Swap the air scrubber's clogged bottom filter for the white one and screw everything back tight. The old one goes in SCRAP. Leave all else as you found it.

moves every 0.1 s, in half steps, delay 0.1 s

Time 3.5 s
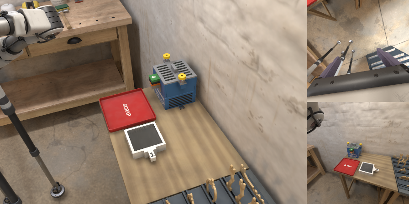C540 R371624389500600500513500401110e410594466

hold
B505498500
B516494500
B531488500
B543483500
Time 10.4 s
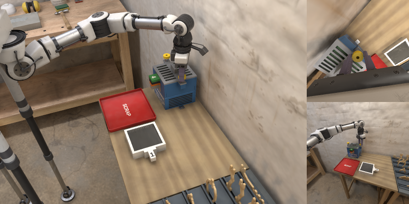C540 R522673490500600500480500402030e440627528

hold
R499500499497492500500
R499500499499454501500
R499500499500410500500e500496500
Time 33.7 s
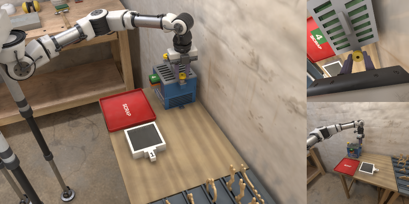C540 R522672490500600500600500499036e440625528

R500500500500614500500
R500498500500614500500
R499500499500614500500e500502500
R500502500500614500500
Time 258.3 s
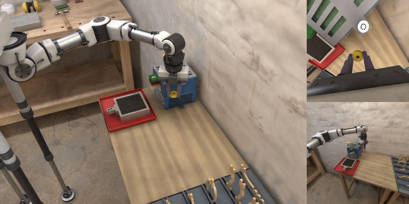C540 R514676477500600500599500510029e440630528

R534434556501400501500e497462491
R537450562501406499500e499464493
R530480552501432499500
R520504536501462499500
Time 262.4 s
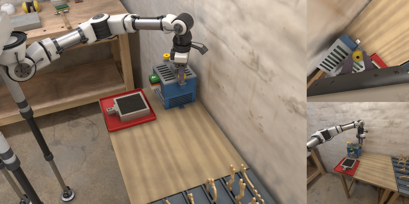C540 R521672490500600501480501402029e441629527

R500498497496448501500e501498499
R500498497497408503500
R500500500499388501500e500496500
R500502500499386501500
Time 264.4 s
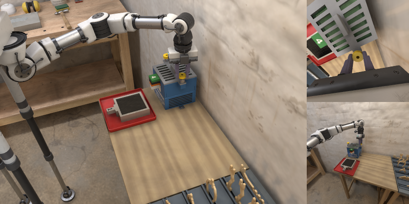C540 R522672490499600499599501488029e440628527

R499500499497616500500
R500500497497614500500
R500500497496614498500e501506501
R500500497496614498500
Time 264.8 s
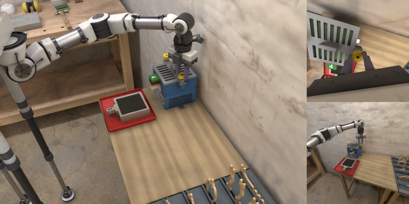C540 R522672490499600500558501418029e441629527

R499500499496614498500e498502504
R499500499496606498510
R500500497496564498500
R500500497496512501500
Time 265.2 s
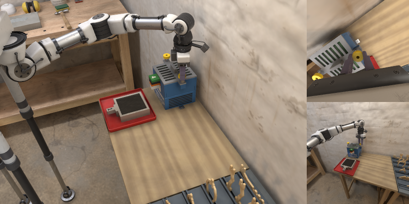C540 R522672490499600501482501402029e441629527

R500500497496454501500
R500500497497410500500e496496504
R499500501500388500500
R499500501500386500500
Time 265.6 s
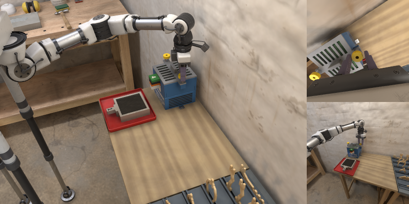C540 R522672489499600500525500403039e441629527

R500500500500386500500e497494503
R501500501500386503500
R501498501501386501500
R500502500501386501500e501498499
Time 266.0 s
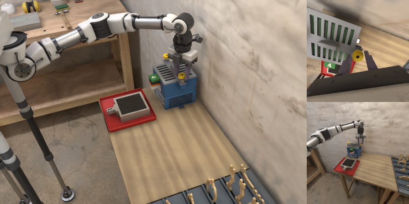C540 R522672490499600499593501463039e441628527

R499500499500386500500
R500500500500386500500e497492503
R500500500501386501500
R500500500501394501483
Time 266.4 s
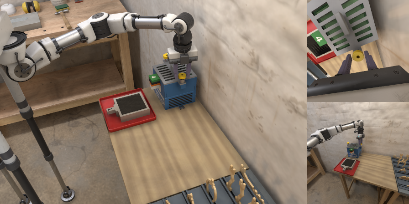C540 R521672490499600499590501544039e440627527

R501500499500436500500
R500500500500488500500e501494499
R499500499500548500500
R499500499499592499500
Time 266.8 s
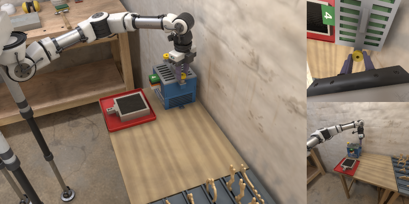C540 R522672490499600499578501562030e440627527

R499500499499612499500e503504500
R499500499499616499500
R499500499499614499490e500500500
R500500500499614499500
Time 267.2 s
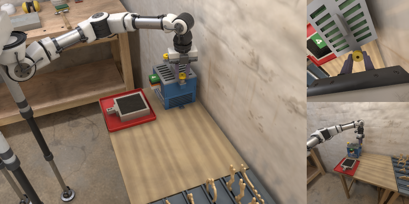C540 R522672490500600499599500488029e440628527

R500500500500614500500
R500500500499614499500e504502499
R500500500499614499500
R501500499499614499500
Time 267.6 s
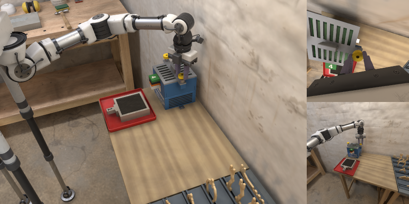C540 R521672490499600500549500413029e441629527

R501500499499614499500e501502499
R501500499497606497500
R501500499496568498500
R501500499496526498500
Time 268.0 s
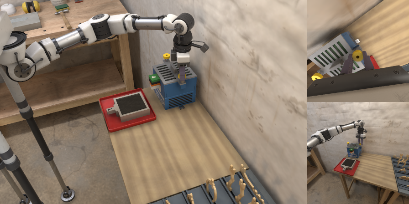C540 R521672490499600500484500401029e441630527

hold
hold
R503500497497496500510
R503500497497486500500
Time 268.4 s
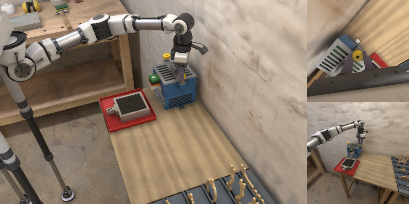C540 R521672490498600501480500402029e441630527

R503500497497448497500e498496504
R501500499499408499500
R501500499499388499500e500496503
R500500500499386501500
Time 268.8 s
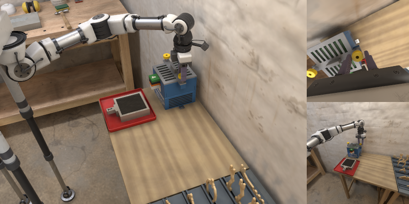C540 R522672489499600499544500410039e441629527

R500500500500386500500e499496501
R500500500501386501500
R500500500501386501500e496494501
R500500500501386501500
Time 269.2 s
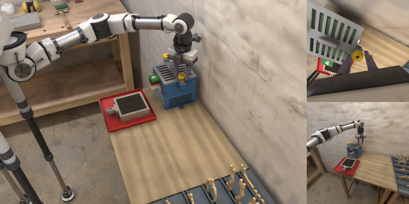C540 R522672489499600499593500463039e441628527

R500500500501386501500e496494501
R500500500500386500500
R500500500500386500500e496492504
R500500500501394501483
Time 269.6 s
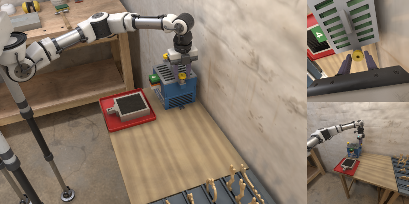C540 R521672489500600499590501544039e440627527

R500500500501436501500
R500500500500490500500
R500500500499548499500
R499500499499590499500e503504500
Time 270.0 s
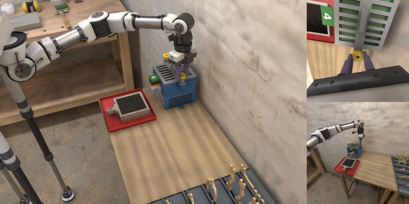C540 R522672490499600499583501556029e440627527

R499500499499610499500
R499500499497616500500e500502500
R499500499497616500490
R499500499497614500500
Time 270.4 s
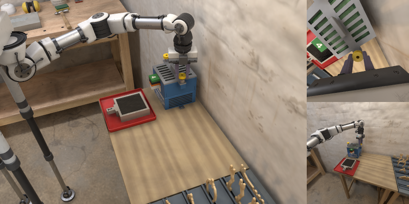C540 R522672490499600500597501477029e440628527

R500500500497614500500e499504501
R500500500496614498500
R500500500497614500500
R501500499497614500500e500504500
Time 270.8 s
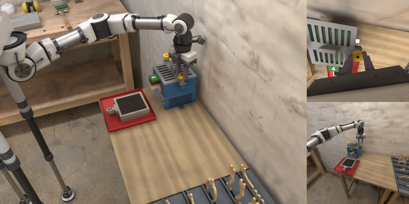C540 R521672490499600500549501413029e441629527

R500500497496614498500
R500500497496606498510
R500500497497564500500e499500501
R500500497497512500500
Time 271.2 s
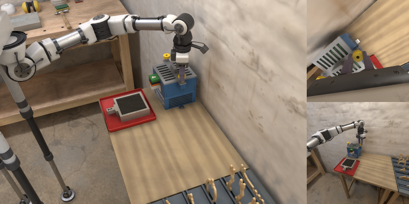C540 R521672490499600501482500402033e441630527

R500500500497452500500
R501500501497408500500e501500501
R501500501499390501500
R500500500501386501500e497494500
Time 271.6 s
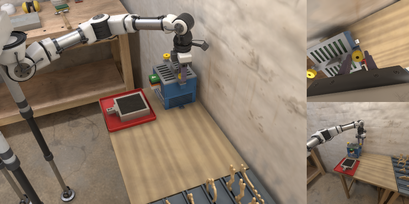C540 R522672490499600499544499410039e441629527

R499500499501386501500
R500500500501386501500
R500500500501386501500e496494501
R500500500501386501500
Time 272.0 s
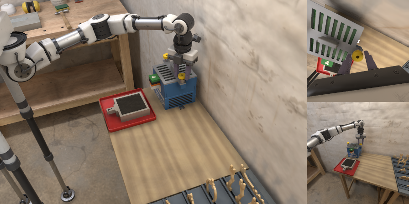C540 R522672489499600499593501463039e441629527

R500498500500386500500
R500500500500386500500e501496501
R500502500501386501500
R500500500501394501483e497490500
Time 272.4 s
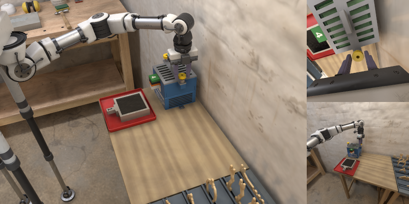C540 R521672489499600499585501552039e440628527

R500502500500436500500
R500498500500490500500
R500498500500548500500
R499498499499590499500
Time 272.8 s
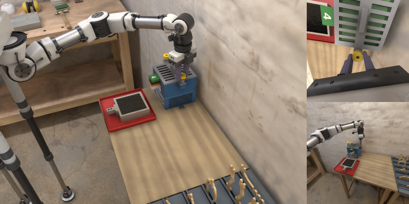C540 R522672490499600499588501548030e440627527

R499498499499610499500e503504500
R499498499499614499500
R499498499499616499500e500498500
R499498499499614499500
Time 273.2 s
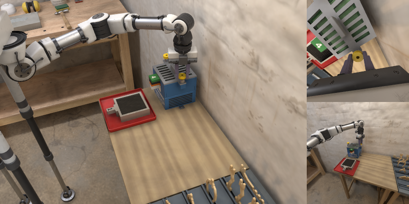C540 R522672490500600499597500477030e440628527

R499498499499614499490
R499500499499614499500e504504499
R500500500499614499500
R501500499499614499500e501502499
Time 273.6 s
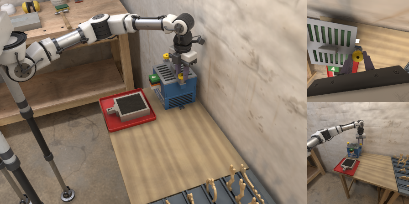C540 R521672490499600500549500413030e441629527

R501500499499614499500
R500500497496606498500e497498503
R500500497496568498500
R500500497499526499500
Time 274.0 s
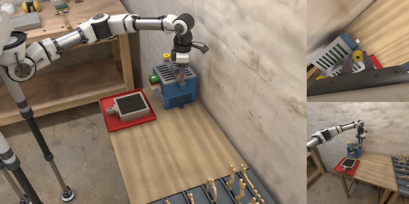C540 R521672490499600500481500402029e441629527

R500500497499506499500
hold
hold
R500500497497494500510
